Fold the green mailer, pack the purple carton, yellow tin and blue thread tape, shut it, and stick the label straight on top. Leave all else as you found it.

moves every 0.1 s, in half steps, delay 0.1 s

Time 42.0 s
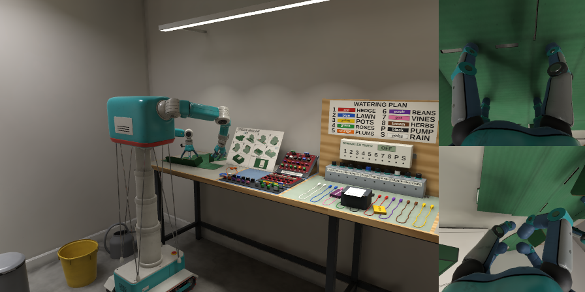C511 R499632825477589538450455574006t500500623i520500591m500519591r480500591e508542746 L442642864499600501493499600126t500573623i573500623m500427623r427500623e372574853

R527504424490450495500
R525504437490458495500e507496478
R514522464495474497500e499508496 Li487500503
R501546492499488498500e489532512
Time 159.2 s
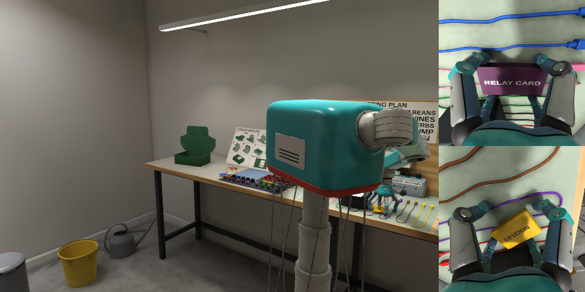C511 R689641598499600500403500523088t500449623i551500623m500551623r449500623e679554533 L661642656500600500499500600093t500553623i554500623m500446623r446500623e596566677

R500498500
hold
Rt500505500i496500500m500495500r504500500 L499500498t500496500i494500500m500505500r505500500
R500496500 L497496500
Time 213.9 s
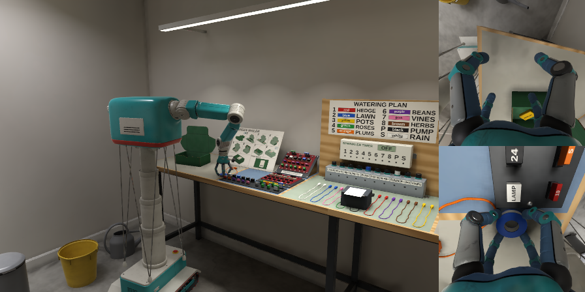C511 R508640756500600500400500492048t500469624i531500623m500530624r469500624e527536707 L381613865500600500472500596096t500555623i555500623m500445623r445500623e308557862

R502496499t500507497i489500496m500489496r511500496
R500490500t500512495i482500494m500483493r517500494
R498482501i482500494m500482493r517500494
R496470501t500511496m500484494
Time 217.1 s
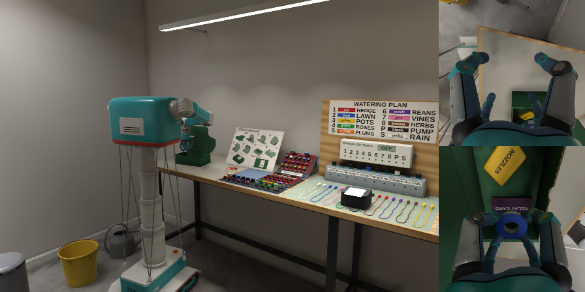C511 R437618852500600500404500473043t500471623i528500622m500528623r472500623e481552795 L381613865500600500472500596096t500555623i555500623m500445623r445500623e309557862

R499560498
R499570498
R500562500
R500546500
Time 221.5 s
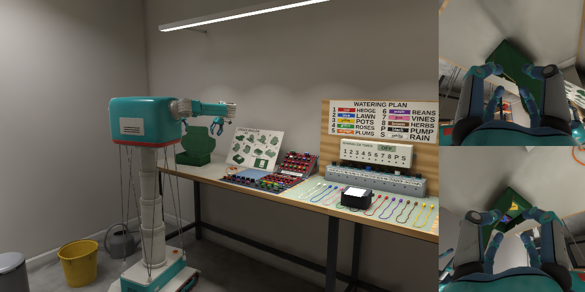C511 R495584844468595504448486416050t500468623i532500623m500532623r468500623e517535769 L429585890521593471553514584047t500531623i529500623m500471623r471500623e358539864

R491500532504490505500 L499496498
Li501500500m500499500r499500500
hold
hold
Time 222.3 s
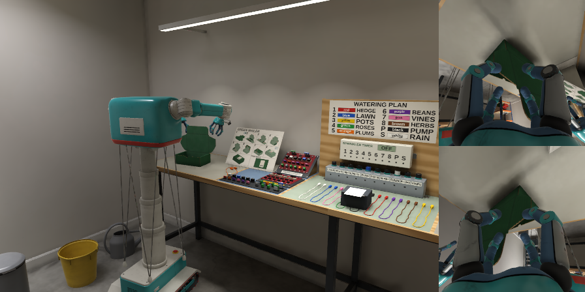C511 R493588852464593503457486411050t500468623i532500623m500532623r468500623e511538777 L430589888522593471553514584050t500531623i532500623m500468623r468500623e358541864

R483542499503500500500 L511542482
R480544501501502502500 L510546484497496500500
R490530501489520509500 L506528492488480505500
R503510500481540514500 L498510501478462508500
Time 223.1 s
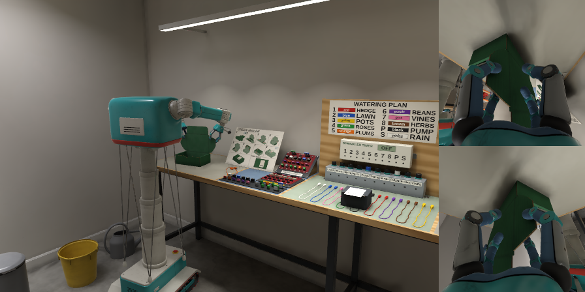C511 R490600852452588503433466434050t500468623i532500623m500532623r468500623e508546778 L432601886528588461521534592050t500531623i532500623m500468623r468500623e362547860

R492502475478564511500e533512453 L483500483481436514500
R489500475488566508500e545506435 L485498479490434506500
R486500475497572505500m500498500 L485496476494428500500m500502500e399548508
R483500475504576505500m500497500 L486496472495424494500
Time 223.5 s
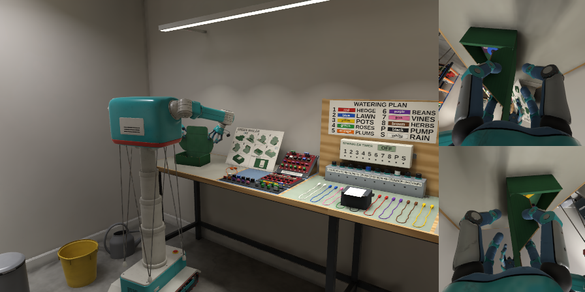C511 R489601848449585514415452478052t500468623i531500623m500534623r468500623e515547768 L429602883538585464475547585051t500531623i531500623m500467623r468500623e347554863

R479498476510576505500i501500501 L491496471499424490500m500503500
R476498478510572505500m500496499 L495496470501428489500
R474500482508568503500i502500501e514510451 L499496469501432489500m500503499
R471500488510568502500e497546463 L504496470502430490500e476538481
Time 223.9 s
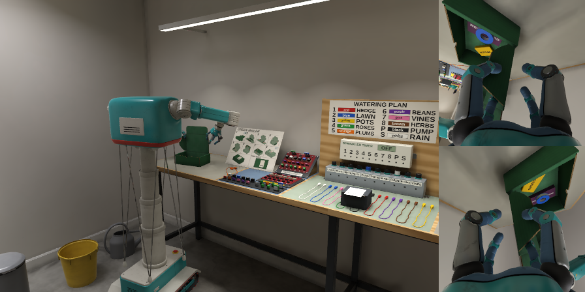C511 R486601844463582543416450523051t500468623i531500623m500533624r468500623e524547750 L427602878556582491437550559050t500531623i531500623m500468624r468500623e328562862

R475498492510556499500e488558476 L505494478502444493500e498550473
R497496500502506499500e495518497 L502494496502494499500i501500501e507524486
R515496508495454497500i503500501m500501500 L500496516501546507500m500500499e510480512
R522494513493434495500 L500498524501566510500m500499500e521452527
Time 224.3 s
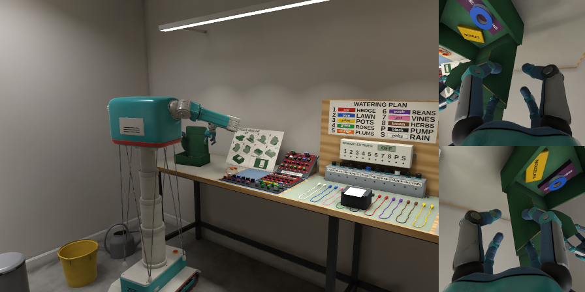C511 R483601843479580556427449545049t500468623i531500623m500531623r468500623e523554745 L428601875560579511424552539049t500531623i531500623m500469623r468500623e325569859

R517494514493434492500i502500500 L501498520503568510500
R510492512492436488500 L505494515508564512500i501500500
R509492511493438485500 L505494512510562515500
R508494512492436478500 L506494510516562518500
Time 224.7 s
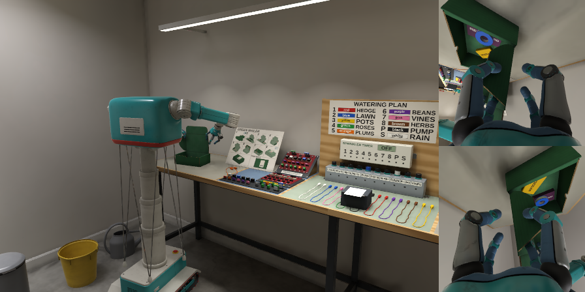C511 R486600845460584536411455507050t500468623i533500624m500532623r468500623e522550754 L428601879551584485448545573050t500531623i532500624m500468623r468500623e332560863

R499494511486434454500i499500500 L511494501533566535500
R492486507485440439500 L512488495545562546500
R497466500490464458500 L502468499530536529500i499500499
R506448495 L491448502511510509500
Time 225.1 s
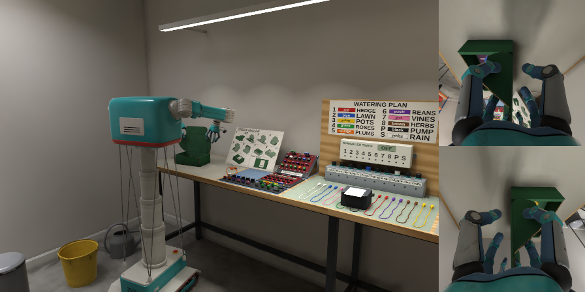C511 R487599847477597510408482466050t500468623i533500624m500532623r468500623e515543770 L430600880520597486481518597050t500531623i532500624m500468623r468500623e350548864

R509434492 L485434505
R510430494 L488432505500500500500
R506456495 L494458502
L499484498
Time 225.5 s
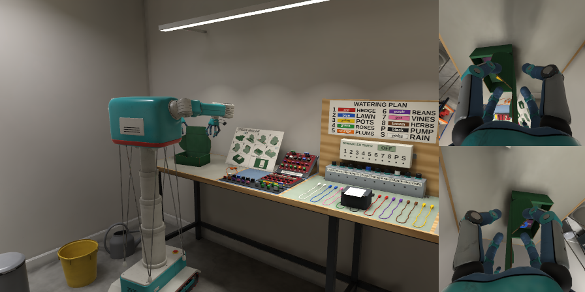C511 R489587846483598508409487461050t500468623i532500624m500532623r468500623e516536771 L428588882516598490485513598050t500531623i531500623m500468623r468500623e350541866

L499496498
hold
hold
R500496497498504501500t500499500m500501500r499500500 L499498498497498500500t500501500i501500500m500499500r499500500
R502484490487524509500t500491500i508500500m500509500r491500500e498490504 L494498500487492498500t500509500i509500500m500491500r491500500
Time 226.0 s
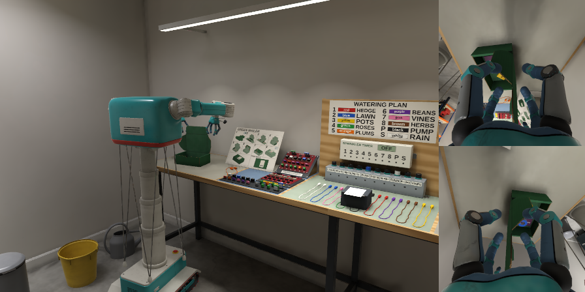C511 R489585846483598508409487462050t500468623i532500624m500532623r468500623e516535771 L427586882516598489485513598050t500531623i531500623m500468623r468500623e350540866

R504472483474548519500e498486507 L489498499476486497500
R505468485470558523500e498490501 L484498500472482498500
R505468488468558525500 L486498499470482496500
R503468492470558526500 L486498499470482496500t500501500
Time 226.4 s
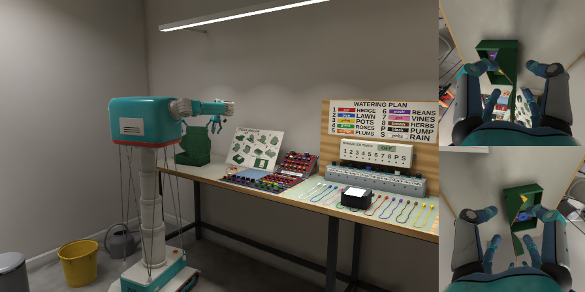C511 R490581843472596499404472493066t500460623i539500624m500539623r461500623e516533771 L426586882519595476477528593065t500540623i539500623m500461623r461500623e349542866

R500472497470558526500 L486500499470482496500
R498474501468558525500 L486498499469482495500
R497476503468558525500 L486500499468482496500
R495478507468558525500 L486500499470482496500
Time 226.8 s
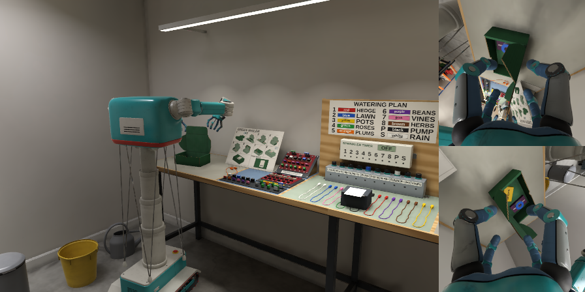C511 R490575843452587493419459542067t500459623i540500623m500540623r460500623e515533773 L423587881527587458466549580067t500540623i540500623m500460623r460500623e347545866

R495482510468558525500 L487498498470482496500
R492486512468558525500e502504496 L484498500470482496500
R490488513468558525500 L486500499470482496500
R490490516468558525500 L485500497470482496500
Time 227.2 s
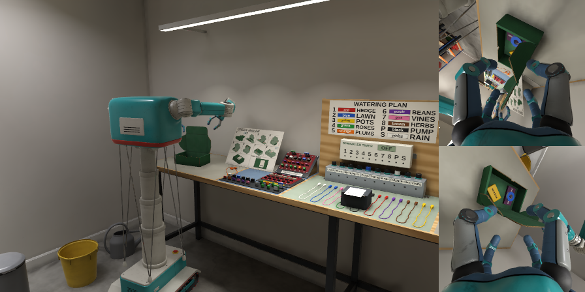C511 R488571845434575499455462581068t500459623i540500623m500540623r460500623e515534773 L420587881536575444457567561067t500540623i540500623m500460623r460500623e344549866

R487494519468558525500 L485498497470484496500
R486498520468560525500 L485500497470482496500
R486500520471554522500 L487500498473484497500
R491500511482532513500 L492498499483490499500
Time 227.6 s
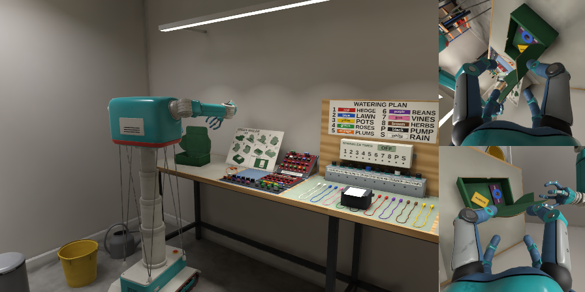C511 R485570850424564514502481598068t500459623i540500623m500540623r460500623e516538770 L417587880546559434452579538067t500540623i540500623m500460623r460500623e341554865

R496498501494512505500
hold
hold
R499496498
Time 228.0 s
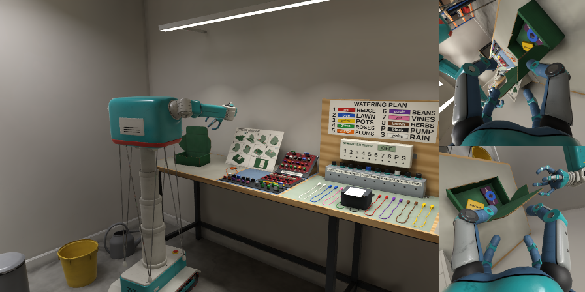C511 R484570852423560520517490598068t500459623i540500623m500540623r460500623e517539768 L417587881550554432451582530067t500540623i540500623m500460623r460500623e340556864

hold
R494502502
R487512506497500500500
R479520510496502501500
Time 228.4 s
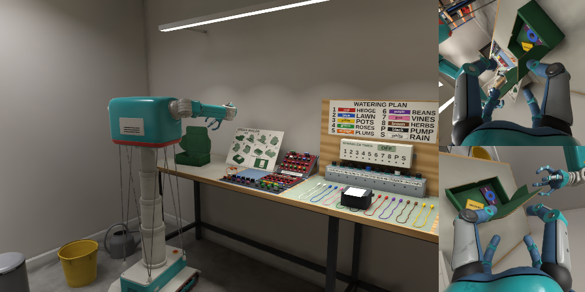C511 R483571852423560520517490598068t500459623i540500623m500540623r460500623e517539769 L417587881550554432451582530067t500540623i540500623m500460623r460500623e340555864

R478520511496502501500
R481526514497502500500
R484532519
R489534518
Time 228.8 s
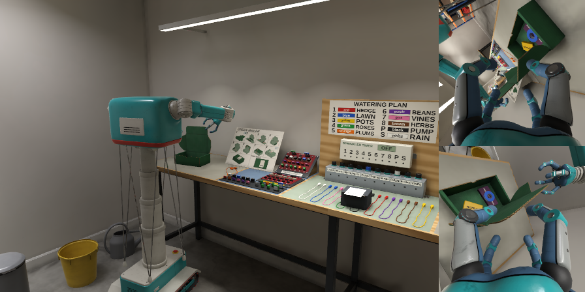C511 R479577856423560519519493598068t500459623i540500623m500540623r460500623e514542772 L417587881550554432451582530067t500540623i540500623m500460623r460500623e340555864

R491532511
R487520500508492493500e495502504
R480502489518480482500
R475490480527470474500
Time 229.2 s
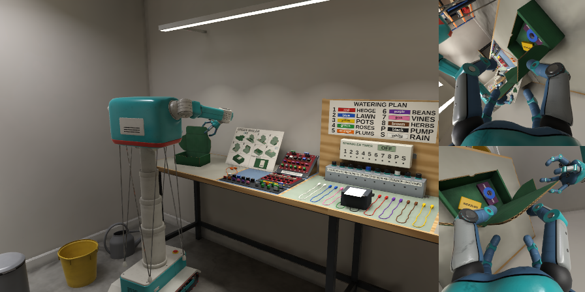C511 R476584857424562518514488598068t500459623i540500623m500540623r460500623e511545775 L417587881550554432451582530067t500540623i540500623m500460623r460500623e340556864

R473490475529468472500
R477492473533476471500
R476496466543488471500i501500499
R475500458550494470500
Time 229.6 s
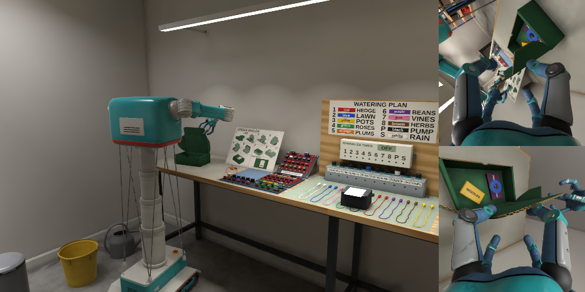C511 R472582853435573522490463592069t500458623i539500623m500540623r460500623e515542770 L417587881550554432451582530067t500540623i540500623m500460623r460500623e340555864

R475502456552496468500i502500500
R479504460554498467500t500503500e532488430
R484504469555498469500t500502499i500500501m500499500r502500500e526484438
R486504475553496470500t500506499i494500499m500493499r507500499e518496447
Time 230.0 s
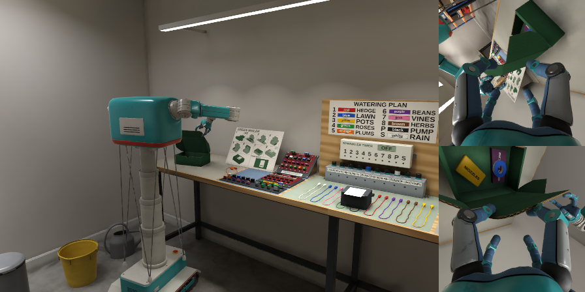C511 R467582845453572551476434571071t500456623i539500623m500540623r460500623e524540754 L417587881550554432451582530067t500540623i540500623m500460623r460500623e340555864

R485508476552496468500t500510498i489500498m500488498r512500498e506534455
R485510479549500468500t500513498i487500497m500486497r514500497e494582453
R486510483549502468500t500509499i493500499m500493499r507500499e480614449
R484512485554504467500t500503500i502500501m500502501r498500501e459638440
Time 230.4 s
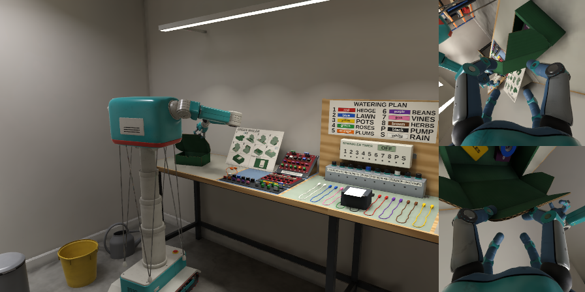C511 R464583841466556576459419542055t500460623i529500621m500529621r472500621e526547743 L417587880550554432451582530067t500540623i540500623m500460623r460500623e340555864

R486518483559506465500t500501500i507500502m500507502r493500502e435654427
R488520484565508462500t500501500i509500502m500508501r492500501e414650416
R491524487571508463500t500501500i509500502m500506501r494500501
R492528491571508463500t500501500i510500502m500505501r495500501
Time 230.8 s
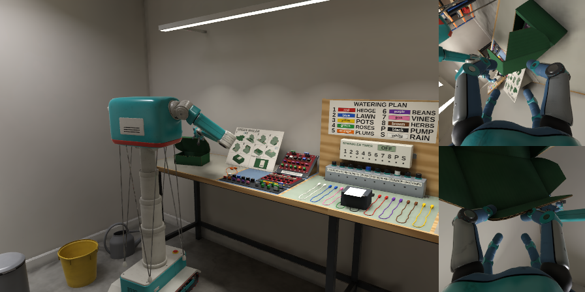C511 R462586838480522596439421506063t500458623i528500621m500534622r466500622e514577728 L417587880550554432451582530067t500540623i540500623m500460623r460500623e340555864

R500518497531506481500t500501500
R507498505481504506500t500501500
R513482512458500518500i508500501m500502500r498500500
R515482514451498523500i508500501
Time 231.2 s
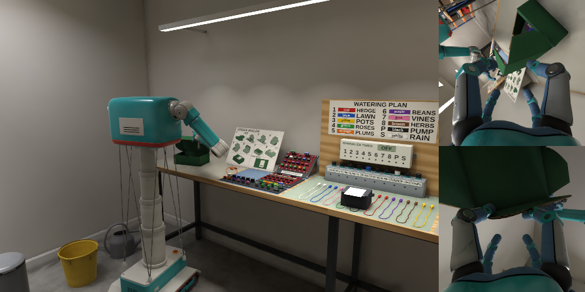C511 R462587838484513598435424499068t500456623i532500622m500538623r462500623e502589720 L417587880550554432451582530067t500540623i540500623m500460623r460500623e340555864

R515482514450500525500
R516482518448498529500
R518482521448498532500
R520480523449500533500t500501500i502500500r499500500
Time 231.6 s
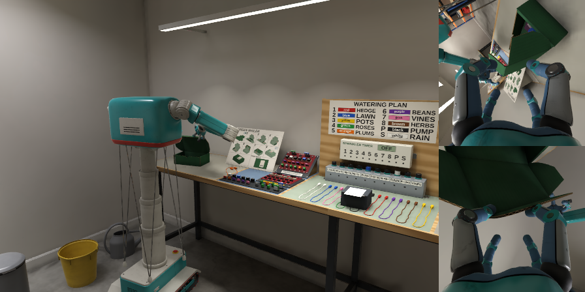C511 R465584842475544587452417528068t500458623i538500623m500539623r461500623e519568734 L417587880550554432451582530067t500540623i540500623m500460623r460500623e340555864

R520484523450504540500t500502500i503500500m500501500r498500500
R521490521450510546500
R522490523449514552500t500501500i503500500m500501500
R521490521451514550500
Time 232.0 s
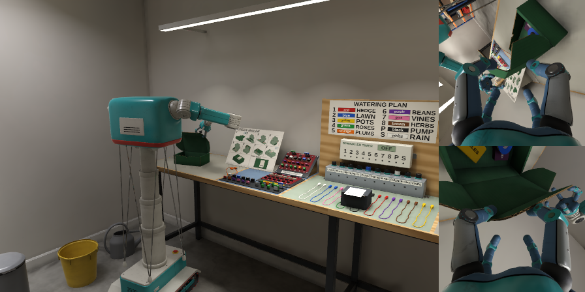C511 R469582847461563567480423561067t500459623i540500623m500540623r460500623e524551745 L417587880550554432451582530067t500540623i540500623m500460623r460500623e340555864

R517486504468508533500i501500500
R513484481
R519480460500502503500 L499496496
R526478451501500502500
